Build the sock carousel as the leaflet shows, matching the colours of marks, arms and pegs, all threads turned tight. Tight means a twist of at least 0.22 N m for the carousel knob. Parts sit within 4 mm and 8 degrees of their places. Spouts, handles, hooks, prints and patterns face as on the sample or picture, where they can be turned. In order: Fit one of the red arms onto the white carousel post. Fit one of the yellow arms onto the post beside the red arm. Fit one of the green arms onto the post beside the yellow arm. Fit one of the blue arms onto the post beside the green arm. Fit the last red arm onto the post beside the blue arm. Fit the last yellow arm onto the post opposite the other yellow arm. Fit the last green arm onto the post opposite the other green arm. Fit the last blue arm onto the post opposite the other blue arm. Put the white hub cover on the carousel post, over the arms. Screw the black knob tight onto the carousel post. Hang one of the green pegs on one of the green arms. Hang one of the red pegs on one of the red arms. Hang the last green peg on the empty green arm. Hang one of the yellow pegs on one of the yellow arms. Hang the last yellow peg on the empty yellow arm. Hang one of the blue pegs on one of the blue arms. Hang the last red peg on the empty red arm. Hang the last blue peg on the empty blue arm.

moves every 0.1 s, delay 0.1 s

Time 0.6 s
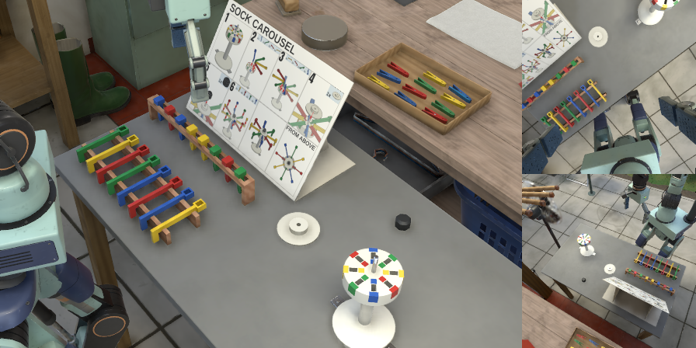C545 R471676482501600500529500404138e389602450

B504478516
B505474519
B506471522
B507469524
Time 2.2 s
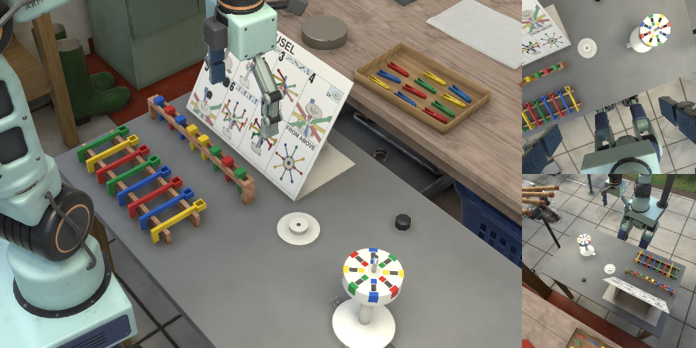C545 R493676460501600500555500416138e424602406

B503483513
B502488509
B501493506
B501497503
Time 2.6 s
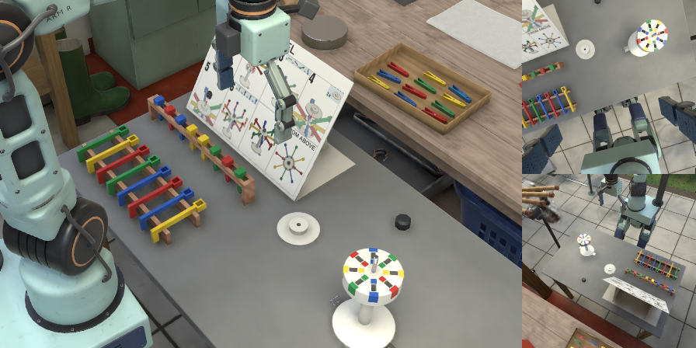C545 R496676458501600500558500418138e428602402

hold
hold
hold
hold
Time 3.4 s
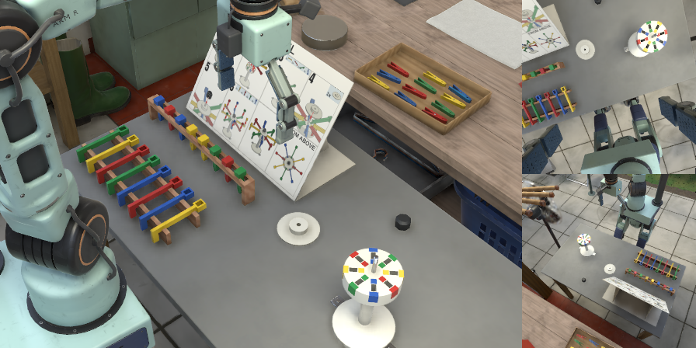C545 R496676458501600500558500419138e430602399

Re509502489
Re510502489
Re511503488
Re513503487
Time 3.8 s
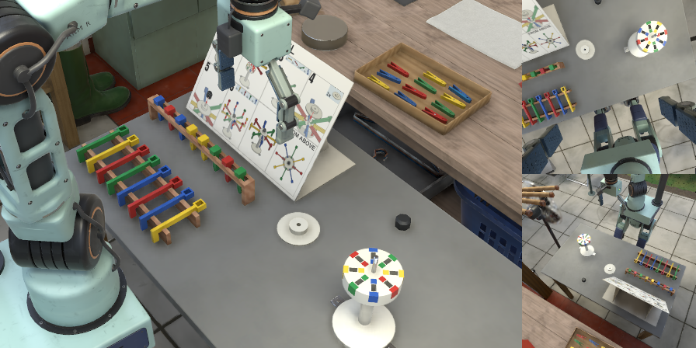C545 R496676458501600501558500419138e434603395

Re515504486
Re517505485
Re518507484
Re521508484
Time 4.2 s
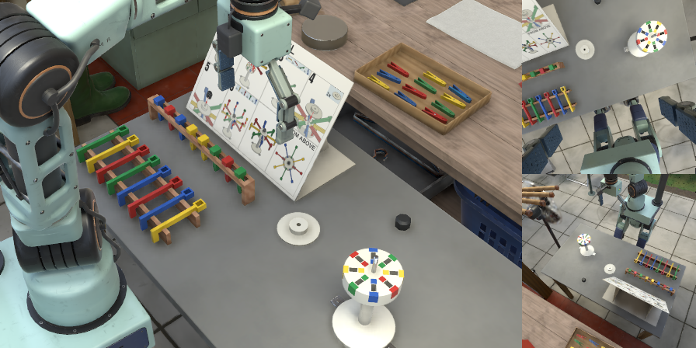C545 R496676458501600501558500419138e442605388

Re522509484
Re525511484
Re526513484
Re528514485
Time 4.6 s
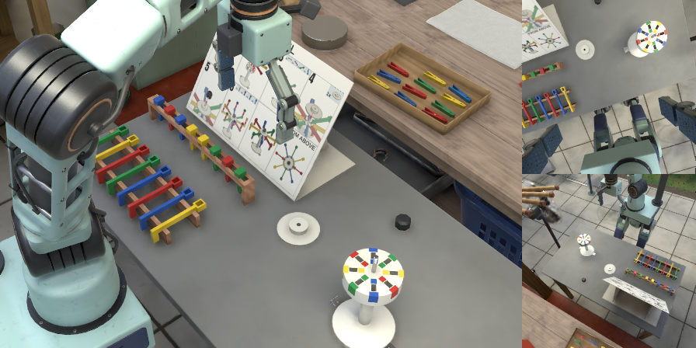C545 R496676458501600501558500419138e452610381

Re530516486
Re530517488
Re531519490
Re531520492
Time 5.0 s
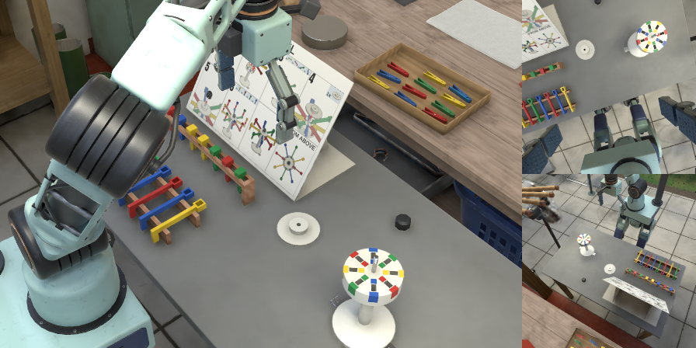C545 R496676458500600501558500418138e465618376

R499501501500499500460e529519495
R496504504500499500460e517510499
R490510508499500500460e506502503
R481518514500500500460e501497507
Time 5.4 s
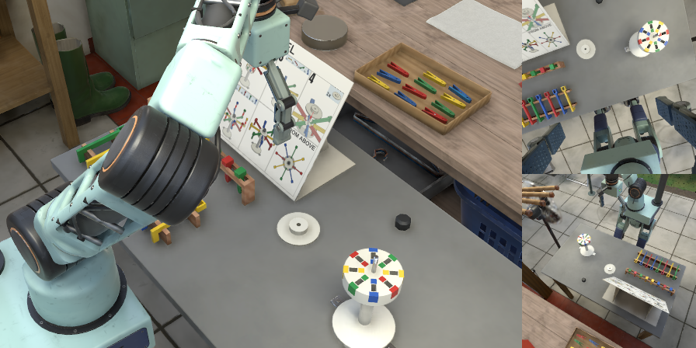C545 R494678460501600500558500419121e474622375

R474525520500500500460e500494510
R469530523500499500460e500492516
R466533526500499500460e499491520
R466533526500499500460e499490524
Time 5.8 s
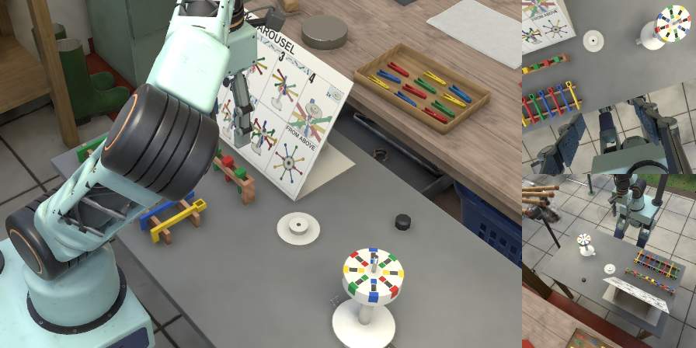C545 R481691470501600500559499419063e473619382

R466533526501499500461e498489527
R466533527e496488530
R465533527501499501500e493487535
R466533527e490487539
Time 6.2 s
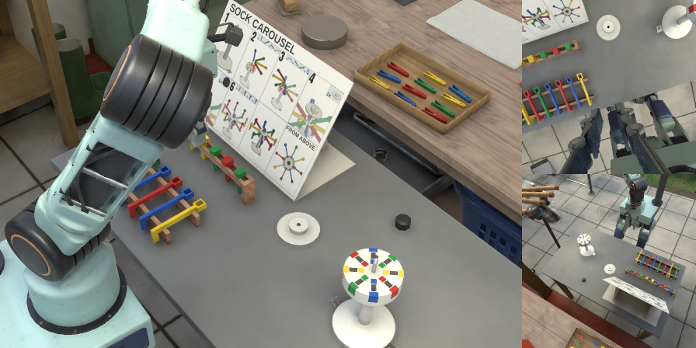C545 R466705481501600499560499420024e471613397

R467534527e491490542
R467535527501499500500e495495544
R467536526e496498546
R469538525501499501500e506506547
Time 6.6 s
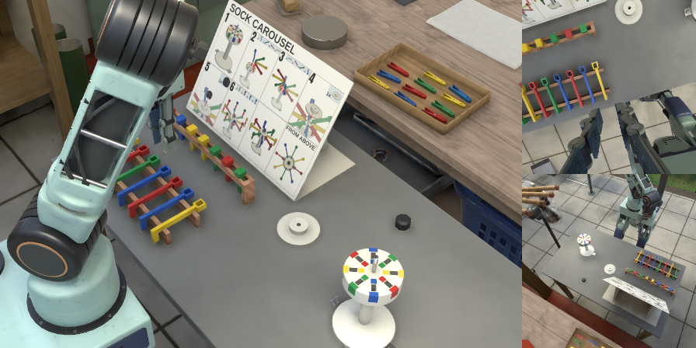C545 R451721492501600499561498421024e467610417

R473537522502499501500e514513545
R481530516
R488522511501499500500
R491517508e511512520
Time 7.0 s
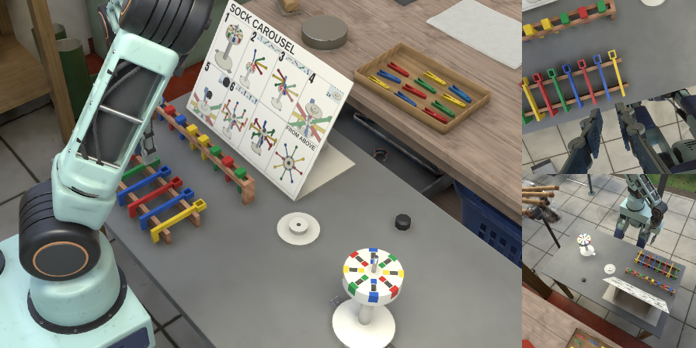C545 R442734499501600499562499422024e471615434

R492517507e529524519
R492518506500499501500e552546521
R492516504500498501500e562565522
R495514505501499500500e560577520
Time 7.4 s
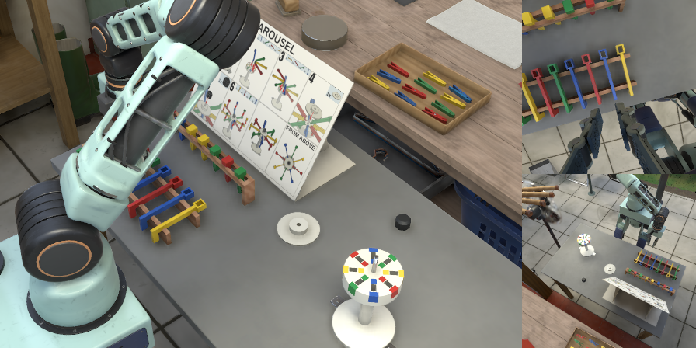C545 R438742502500600499563499423024e491633443

R498508505e543568515
R499504503e526549509
Re512525504
hold
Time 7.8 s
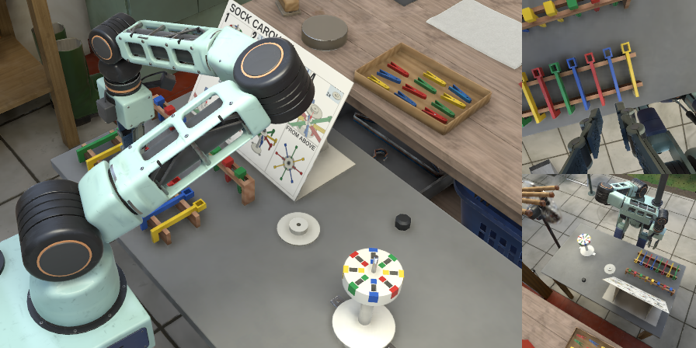C545 R438744503500600500563500422024e504655448

hold
hold
hold
R500500500500501500500
R501499499
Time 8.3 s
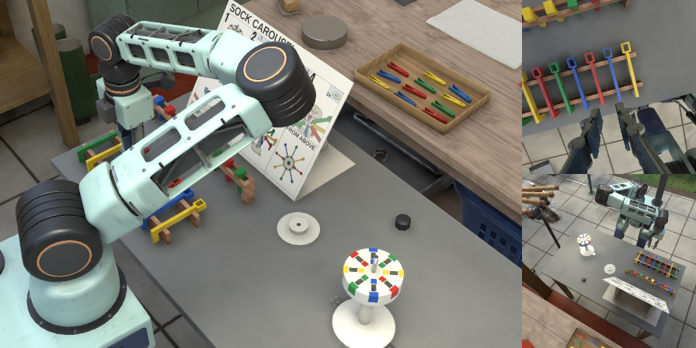C545 R438744503500600500563500422024e504655448

R503497498500501500500
R505494497500501500500
R507491496500502500500e500491489
R509489495499503500500e499487487
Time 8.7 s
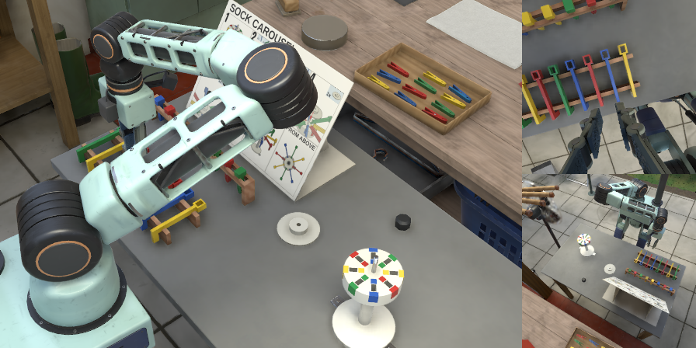C545 R440742502500600500561500421024e504653444

R511488494499504500500e499485483
R512486492499505500500e499483479
R512483490499505501500e497481477
R512482489499505501500e494479475
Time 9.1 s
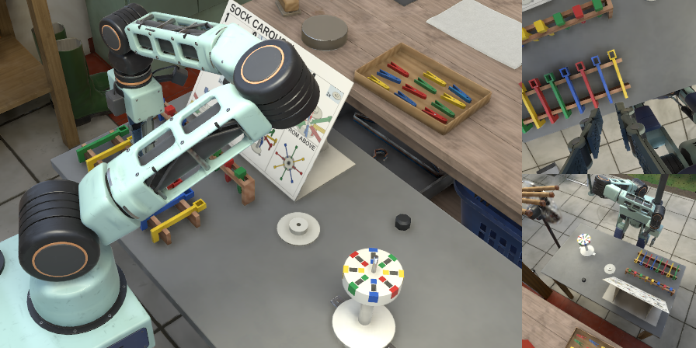C545 R445735498499600499556500417024e503646436

R513481487499506500500e491476472
R512480485498507500500e489475471
R511479484498508501500e486474471
R510479482498508501500e482473470
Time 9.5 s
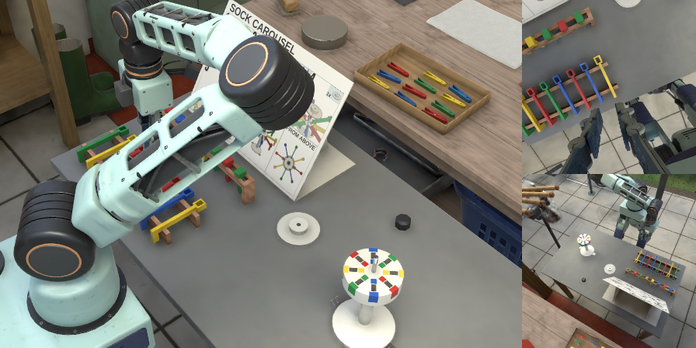C545 R450726492498600497547499412024e498635422

R508480480497509501500e477472470
R505482478496511501500e472471471
R501484475495513502500e468471474
R497487472492516503500e464471479
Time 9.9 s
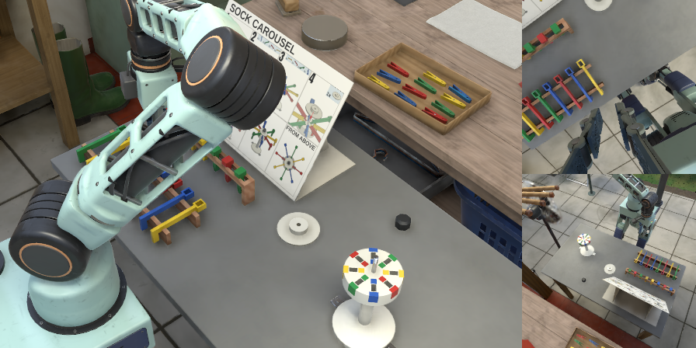C545 R453718482495600493532495405024e487622409

R493491470490521504500e459471484
R489495471488526505500e458474490
R484497471486531507500e456476497
R479498473485536508500e455478503
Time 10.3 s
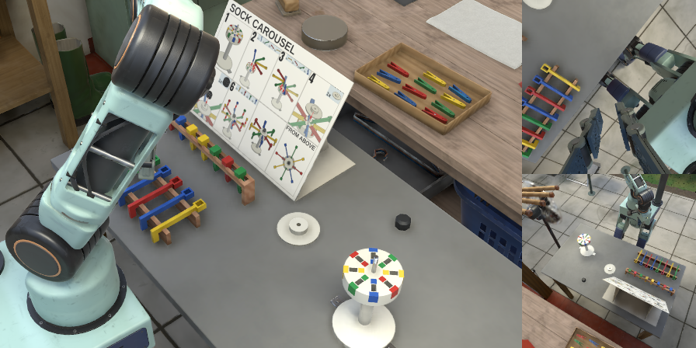C545 R448716469482596480495479402024e468611404

R477498480484541509500e455481508
R476497488484545510500e455484514
R478496499485547510500e457487518
R482496510486550509500e458489523
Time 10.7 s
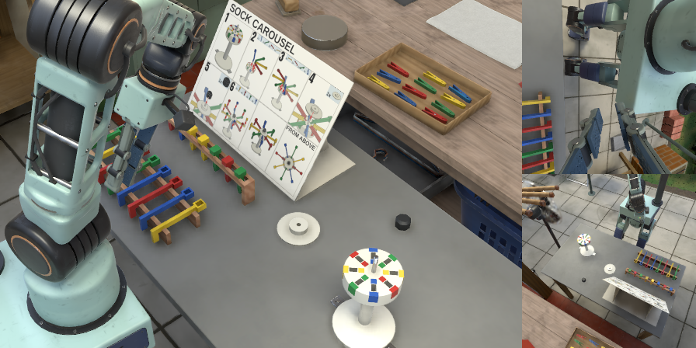C545 R438715463455587480442454432024e449603409

R489497520488551508500e459493526
R499498529491550508500e462496530
R511500536493551507500e463500535
R524505539496547503500e467504539
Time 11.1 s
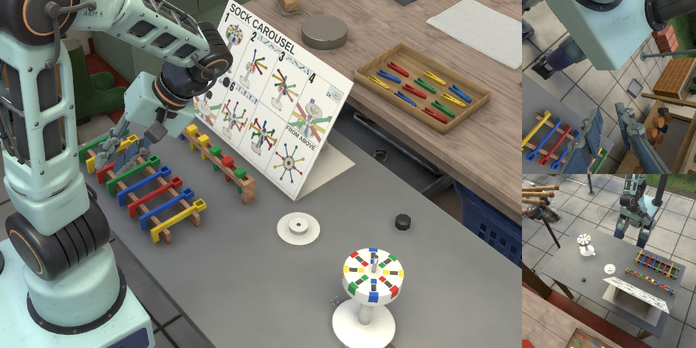C545 R438714475440579510420440497024e431602422

R533515533498534496500e473507542
R527526517499509489500
R513532501500484485500e495507527
R502530492501468485500e502504514
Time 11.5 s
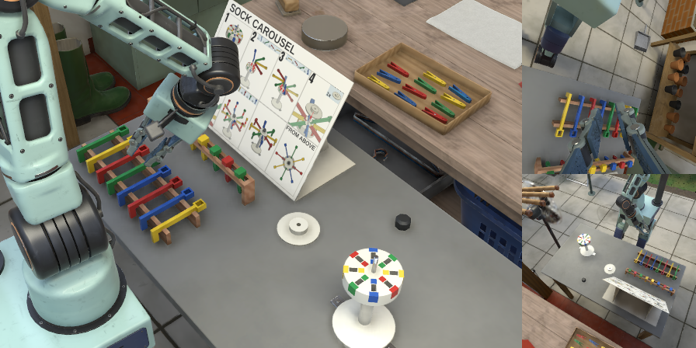C545 R448724483453586519414450513024e423605439

R499525491501462487500e504503508
R499522494502461488500e504502506
R499520496503460489500e504502506
R500517499503461491500e504502505
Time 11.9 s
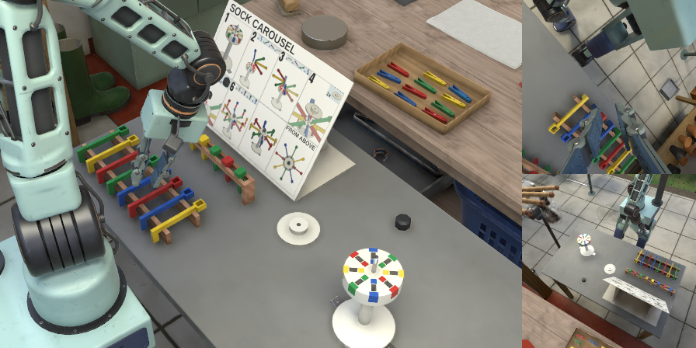C545 R447734480465594497415467459024e425606443

R500515503503462493500e504502505
R500514507504463494500e504502505
R499512509505464495500e504501504
R498510511505465496500e504501504
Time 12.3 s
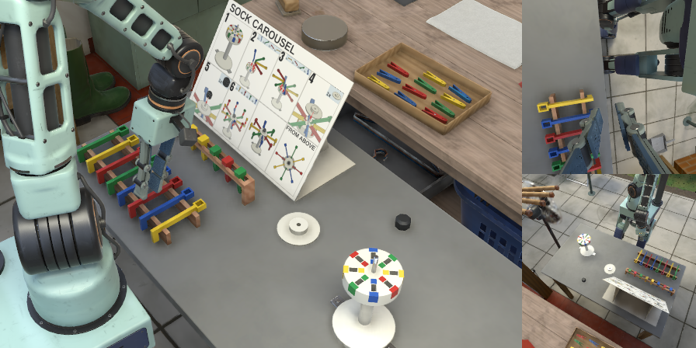C545 R447740483480597486450477417024e427607445

R497509513505467497500e504501504
R495508515505469497500e504501503
R494507517506470498500e504501502
R492506518506472499500e504501502
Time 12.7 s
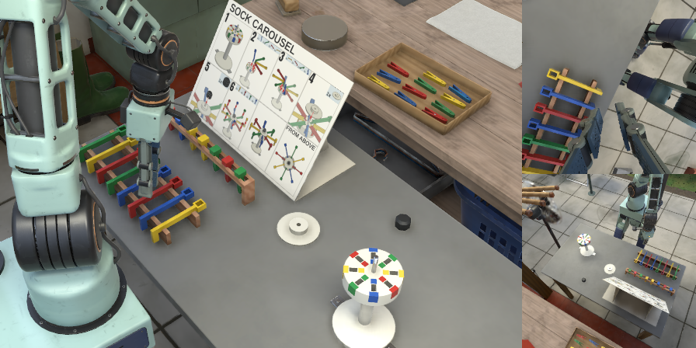C545 R445744490491599486495486401024e428608447

R491504517505474499500e503501502
R491503517505475499500e503500502
R490502517505477499500e504500501
R490502515505480499500e503501501
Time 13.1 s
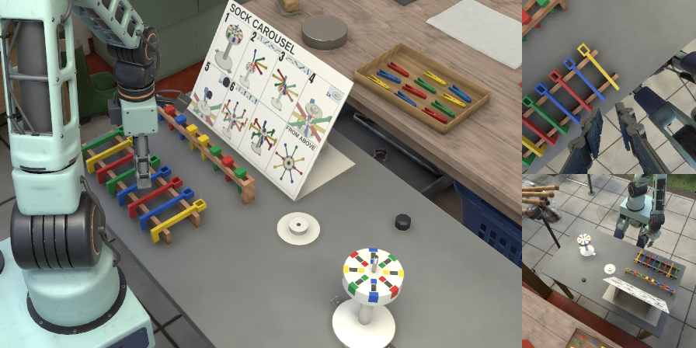C545 R441746497497600492533493406024e430608449

R490501514504482500500e503501500
R491501512504484500500e503500500
R492500511504486500500e502500500
R493500509503490500500e502500500
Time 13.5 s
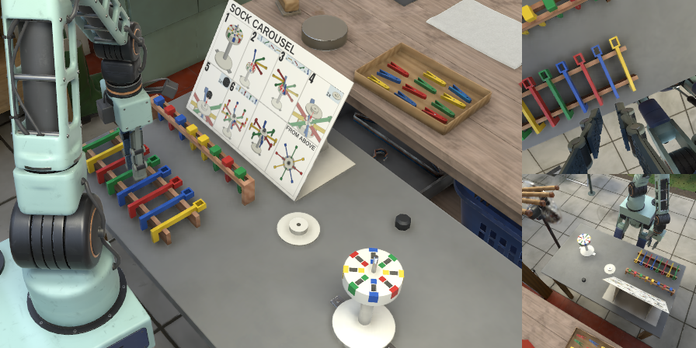C545 R437746503500600497555498417024e431609449

R494500508502492500500e502500501
R496500505502494500500
R497500503501496500500
R498500502501498500500
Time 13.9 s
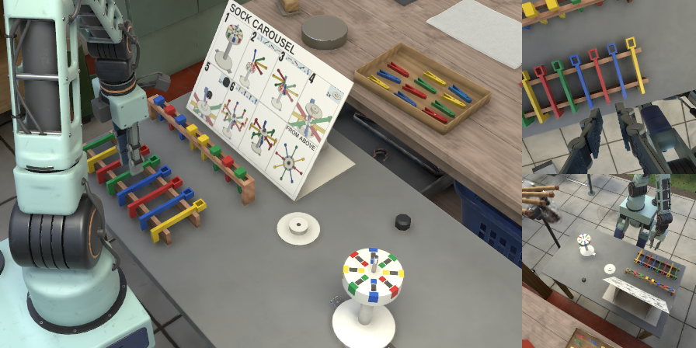C545 R435746505500600500563500422024e431609449

hold
hold
hold
R501505499
R501511499
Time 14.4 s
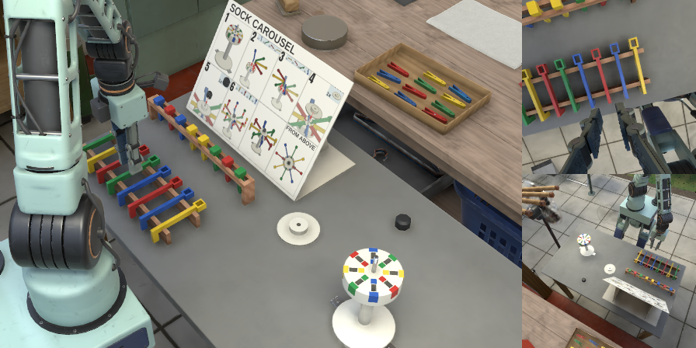C545 R434746506500600500563500423024e431609450

R500521500
R500529500
R500534499
R500533500
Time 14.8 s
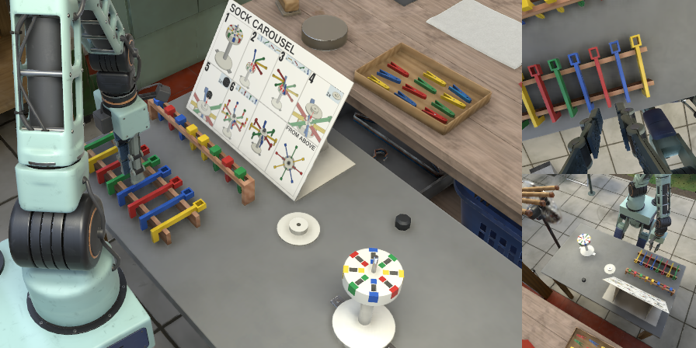C545 R434756506500600500563500423024e432614459

R500524500500500500500
R500513500
R500506499
hold
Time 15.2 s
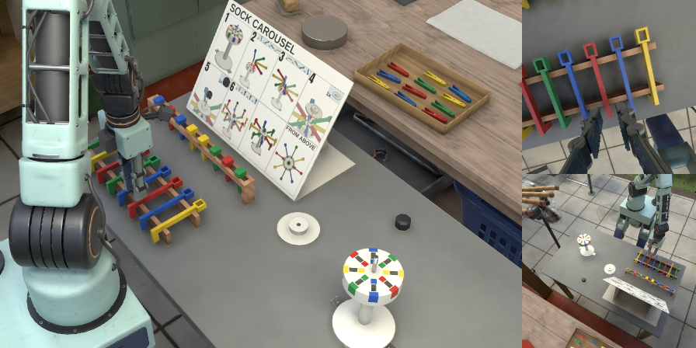C545 R434766505500600500563500423024e432618465

hold
hold
R500504501
R500510502
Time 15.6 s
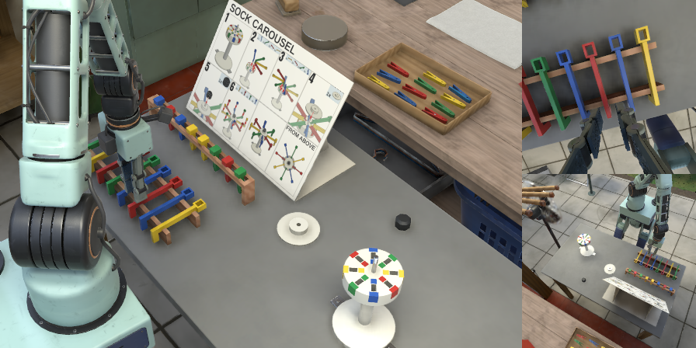C545 R434767506500600500563500423024e432618466

R500514503500499500500
R500516503
R500514502
R500510500
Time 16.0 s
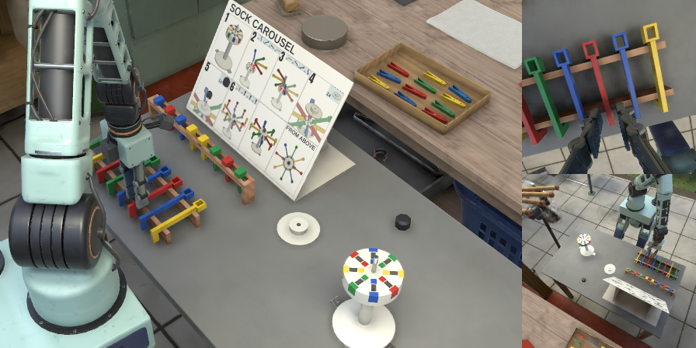C545 R434773507500600500564500423024e433623471

hold
R500501500
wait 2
R500500500500500500476
hold
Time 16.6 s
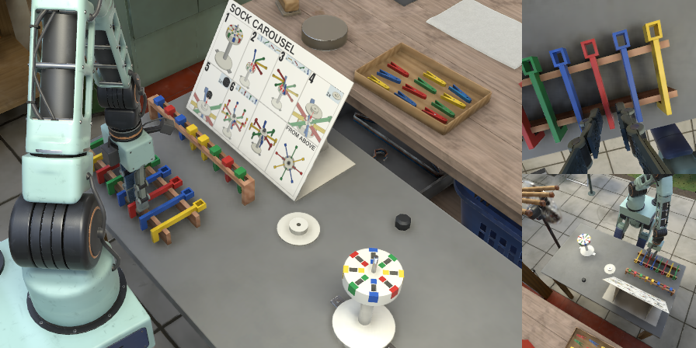C545 R434774507500600500564500423024e433623472

hold
hold
hold
hold
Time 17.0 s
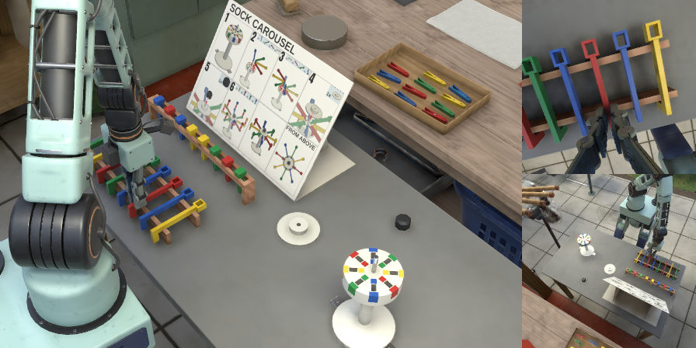C545 R434774507500600500564500423007e433624472

hold
hold
R500494500
R500486500
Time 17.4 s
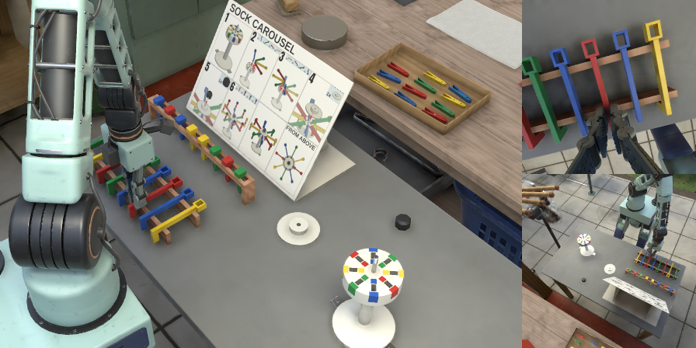C545 R434774507500600500564500423007e433623471

R501473498
R503462496500501500500
R509457488500505500500
R515457480499508500500
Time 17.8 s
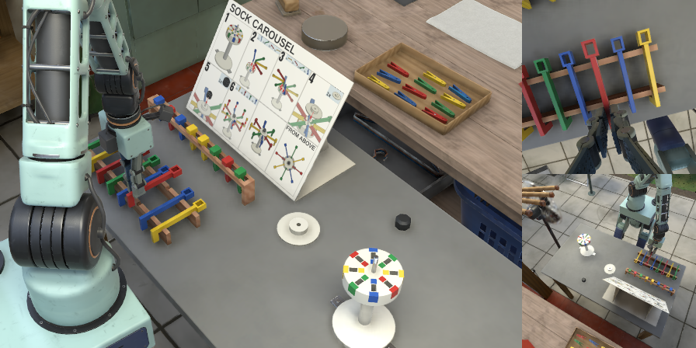C545 R435760505500600501563501422007e432613458

R521462473499511500500
R526469468499514500500
R530477465499516500500
R533482464499517500500
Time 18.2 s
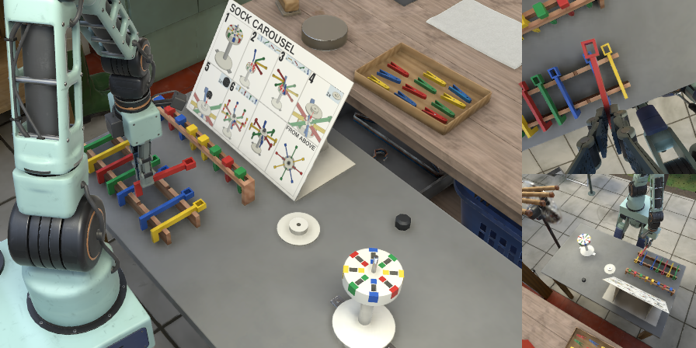C545 R446745493500600501548501412007e434605438

R538484465499518499500
R541485469499517499500
R543485471499517500500
R543486473499517500500
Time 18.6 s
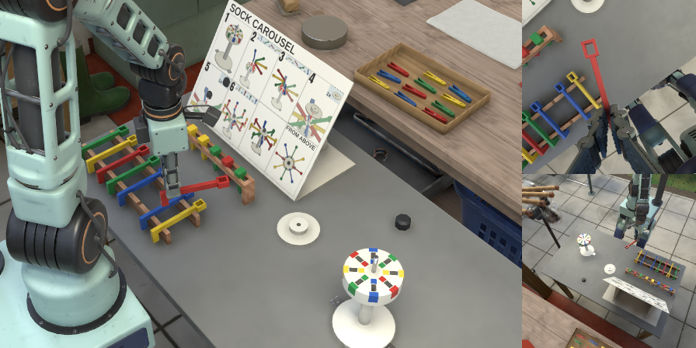C545 R463738478499600501523501403007e435602425

R543486475499517499500
R545485475499517499500
R545486475499517499500
R546486475499517499500
